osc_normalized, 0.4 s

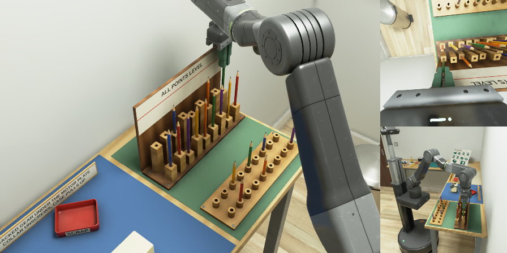R 693 -220 189, 0 0 -100, -23 97 0, 6. Base. Camera -34 456 890, 57 -44 -69, -61 -79 -1

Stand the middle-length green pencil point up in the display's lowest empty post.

[-0.003, -0.003, -0.066, 0.000, 0.000, 0.000, 1.00, 0.000, 0.000, 0.000]
